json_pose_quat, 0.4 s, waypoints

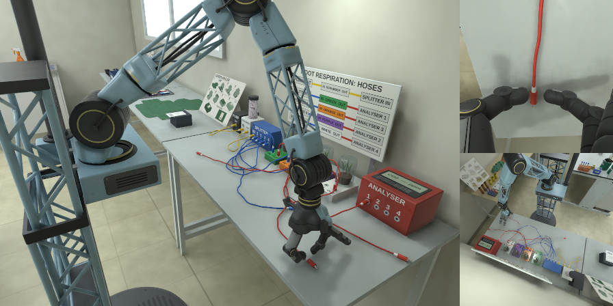R 502 -404 21, 5 -9 -99, 100 -4 5, 22, tips 0 -24 158, 30 125 157, 0 21 160, -30 125 157. Base. Camera -23 -839 659, 46 78 -43, 86 -51 0
{"arm": {"position": [0.502, -0.404, 0.021], "rotation": [0.049, 0.721, 0.692, -0.014], "gripper": 0.022, "thumb": [0.000, -0.024, 0.158], "index": [0.030, 0.125, 0.157], "middle": [0.000, 0.021, 0.160], "ring": [-0.030, 0.125, 0.157]}, "base": [0.000, 0.000, 0.000]}

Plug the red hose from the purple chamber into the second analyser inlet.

{"arm": {"position": [0.502, -0.404, 0.002], "rotation": [0.049, 0.720, 0.692, -0.014], "middle": [0.000, 0.022, 0.160], "ring": [-0.030, 0.125, 0.156]}}
